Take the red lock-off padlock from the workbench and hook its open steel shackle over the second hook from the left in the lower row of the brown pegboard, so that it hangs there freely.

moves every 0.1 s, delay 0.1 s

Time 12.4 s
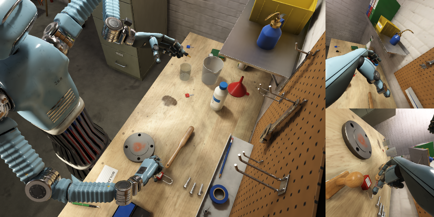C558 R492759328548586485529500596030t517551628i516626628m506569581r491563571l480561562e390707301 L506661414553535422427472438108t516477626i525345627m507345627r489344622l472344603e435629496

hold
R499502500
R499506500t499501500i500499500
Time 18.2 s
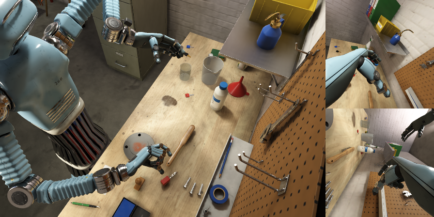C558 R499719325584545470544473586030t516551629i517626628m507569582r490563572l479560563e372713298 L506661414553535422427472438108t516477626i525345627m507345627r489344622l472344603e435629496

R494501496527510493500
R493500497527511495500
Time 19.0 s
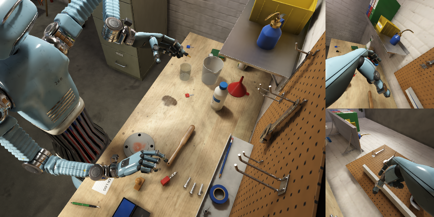C558 R494718323583552482555419520029t516552628i516626628m507570582r490563572l479560563e363732334 L506661414553535422427472438108t516477626i525345627m507345627r489344622l472344603e435629496

R497497499526514501500
R499501499526514502500
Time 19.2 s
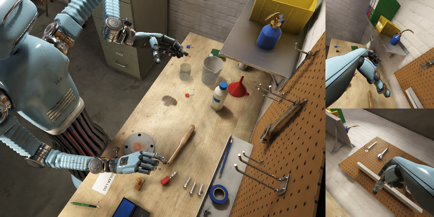C558 R493718322582556485556417498029t516552628i516626628m507570582r490563572l479560563e362733340 L506661414553535422427472438108t516477626i525345627m507345627r489344622l472344603e435629496

R502507498525515505500e506500515
R504513495524515507500e510499500
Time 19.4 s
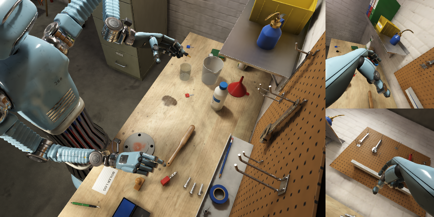C558 R493718322579560488556421475029t516552628i516626628m507570582r490563572l479560563e362734346 L506661414553535422427472438108t516477626i525345627m507345627r489344622l472344603e435629496

R506519492523515509500e514497490
R506525490523514511500e518495484
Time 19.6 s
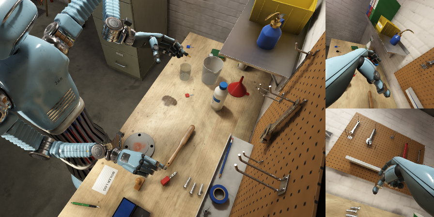C558 R493721322575566491556430455029t516552628i516626628m507570582r490563572l479560563e364733347 L506661415553535422427472438108t516477626i525345627m507345627r489344622l472344603e435629496

R505531490523512513500e520494480
R504536490523511515500e521493477
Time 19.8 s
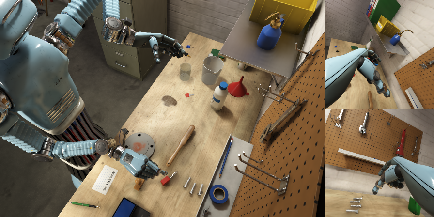C558 R495727320569572496555444438029t516552628i516626628m507570582r490563572l479560563e368732343 L506661414553535422427472438108t516477626i525345627m507345627r489344622l472344603e435629496

R500542488523510516500e520492473
R497544488521508515500e516491472
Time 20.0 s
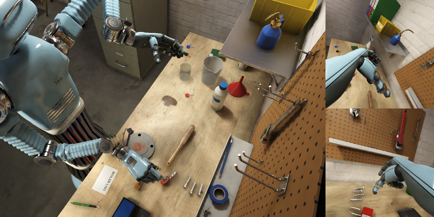C558 R495735318561579504554462425029t516552628i516626628m507570582r490563572l479560563e373731339 L506661415553535422427472438108t516477626i525345627m507345627r489344622l472344603e435629496

R495540489517507513500e511491473
R495532492513505510500e508491478
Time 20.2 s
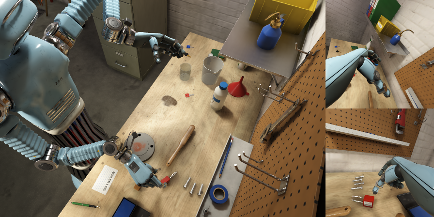C558 R494745316552584514552482416029t516552628i516626628m507570582r490563572l479560563e376729333 L506661414553535422427472438108t516477626i525345627m507345627r489344622l472344603e435629496

R496522494509503507500e505494485
R497512496505502504500e503496491
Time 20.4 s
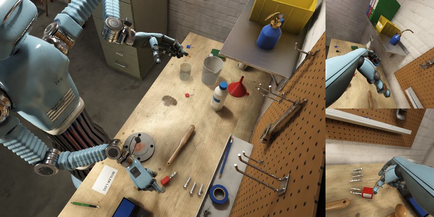C558 R493753315547586521549494413029t516552628i516626628m507570582r490563572l479560563e378727328 L506661414553535422427472438108t516477626i525345627m507345627r489344622l472344603e435629496

R498505498
hold
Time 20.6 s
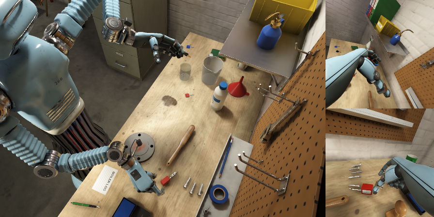C558 R492756314544586524548500412029t516552628i516626628m507570582r490563572l479560563e379726326 L506661414553535422427472438108t516477626i525345627m507345627r489344622l472344603e435629496

hold
R500499500
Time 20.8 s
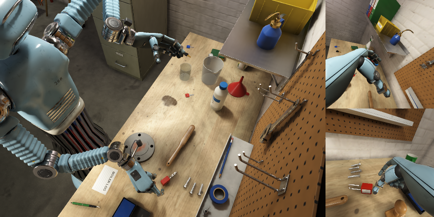C558 R492756314544587524548500412029t516552628i516626628m507570582r490563572l479560563e379726326 L506661414553535422427472438108t516477626i525345627m507345627r489344622l472344603e435629496

hold
Rt500501500i500499500
R504500503t499502500i500498500m500499498r500500499l501500499
R508501506500499500500t500502500m500499500r500501500l501500500e509496497
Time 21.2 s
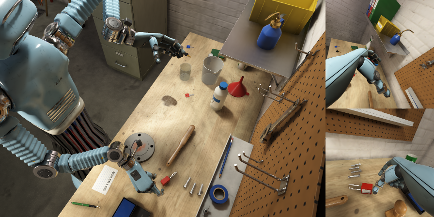C558 R492756314544587524548500412029t517552628i516626628m507570582r490563572l479560563e379726326 L506661414553535422427472438108t516477626i525345627m507345627r489344622l472344603e435629496

R513507510m500499499l501500500e514493495
R515513512t499502500i500498500m500499497r500500497l501500497e517492496
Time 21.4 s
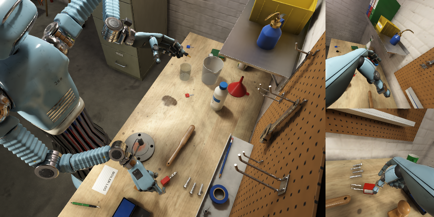C558 R495757316544587524548500412027t517553628i516624628m507570582r490563571l479560563e380726325 L506661414553535422427472438108t516477626i525345627m507345627r489344622l472344603e435629496

R511518509t499505500i500495500m500499500r500499500l501500500e514493496
R504521504r500500501e507494494
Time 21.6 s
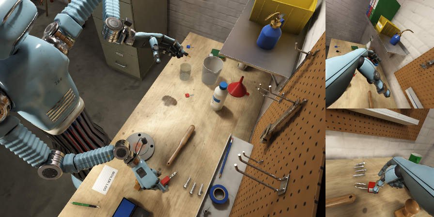C558 R498760318544587524548500413026t516554628i516623628m507570581r491563570l480560561e384724324 L506661414553535422427472438108t516477626i525345627m507345627r489344622l472344603e435629496

R500519500i500495500e503497496
R499514499t500504499
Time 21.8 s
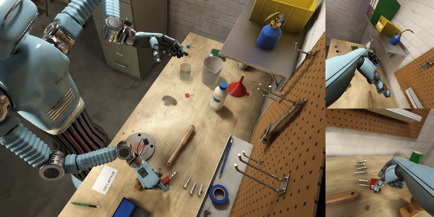C558 R499765319544587524548500412022t516556628i516620628m507570582r491563571l480560563e386722323 L506661415553535422427472438108t516477626i525345627m507345627r489344622l472344603e435629496

R500508500
Rt499500500
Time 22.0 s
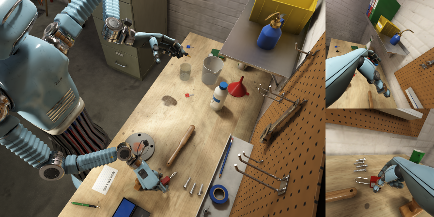C558 R499768319544587524548500412019t517558628i516618628m507570582r491563572l480560563e386722323 L506661414553535422427472438108t516477626i525345627m507345627r489344622l472344603e435629496

Rt499501500i500497499m500499498r500500498l500500498
Rt499504500m500499500r499500500l500501500
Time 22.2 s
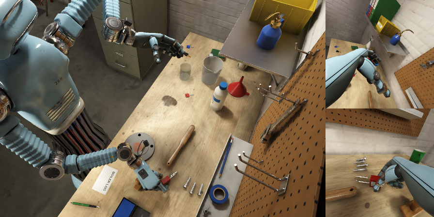C558 R499768319544587524548500412019t517558628i516617628m507569582r491563572l480560563e386722324 L506661414553535422427472438108t516477626i525345627m507345627r489344622l472344603e435629496

R499500500i500495500r500500501
Ri500495500r500500501l501500501
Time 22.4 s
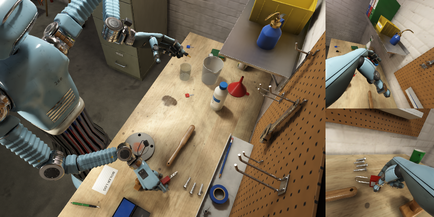C558 R499768319544587524548500412016t517560628i516615627m507570581r490563571l479561562e386722324 L506661414553535422427472438108t516477626i525345627m507345627r489344622l472344603e435629496

Rt499503499i500495500
Rt499503499i500495500
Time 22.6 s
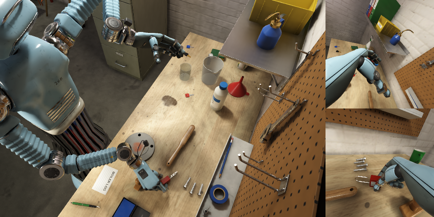C558 R499768319544587524548500413013t517561628i516611627m507570582r491563572l479561563e386723324 L506661414553535422427472438108t516477626i525345627m507345627r489344622l472344603e435629496

R500500499t499504499i500495500
Rt499505499i500495500
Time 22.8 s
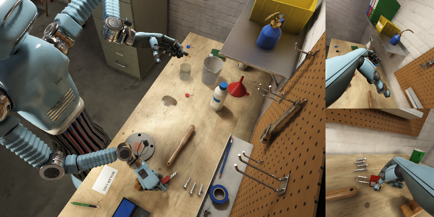C558 R499768319544587524548500413010t517562627i516609627m507570581r491563572l479561563e386723324 L506661414553535422427472438108t516477626i525345627m507345627r489344622l472344603e435629496

Rt499505499i500495500
Rt499505501i500495500
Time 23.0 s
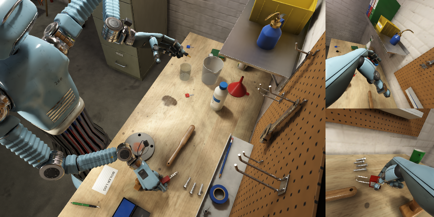C558 R499768319544587524548500412007t517565627i516607627m507569581r491563572l479561563e386723324 L506661414553535422427472438108t516477626i525345627m507345627r489344622l472344603e435629496

Rt499501500i500498500
Rt500504499i501494499m500500498r500500497l501500498
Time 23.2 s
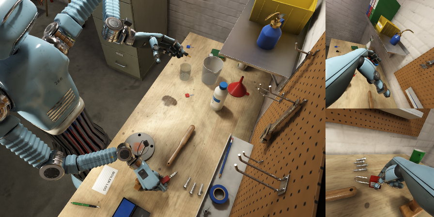C558 R499768319544587524548500412003t517567627i516606628m507569581r491563572l479561563e386723324 L506661414553535422427472438108t516477626i525345627m507345627r489344622l472344603e435629496

Rt500507498i502489497m501499496r500499496l501500496
Rt500510498i502487497m501499496
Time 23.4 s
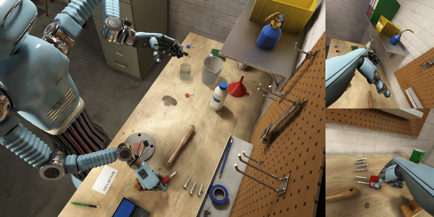C558 R499768319544587524548500413003t517567627i517605627m507569580r491563570l480561562e386723324 L506661414553535422427472438108t516477626i525345627m507345627r489344622l472344603e435629496

Rt500511498i502487497m500499496r500500496l501500496
Ri502486497r500500496l501500497
